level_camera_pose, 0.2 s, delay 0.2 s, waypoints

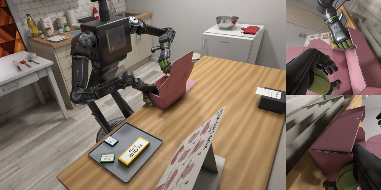R 25 657 910, 41 79 -45, 64 10 76, 30, tips 15 15 124, 20 69 125, 4 51 125, -13 51 122, -28 53 109. L 120 544 1079, 35 84 -41, 51 20 84, 21, tips 15 -29 124, 21 -64 125, 4 -65 125, -12 -66 122, -27 -67 110. Base. Camera 1519, -4 55 83, 100 7 0
R506664477541579455564510576030t500500500i500500500m500500500r500500500l500500500 L530636520535584459551520584021t500500500i500500500m500500500r500500500l500500500 B500500500

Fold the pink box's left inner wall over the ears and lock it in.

R506668477541580456563510577027i501493500 Li500501500r500500499
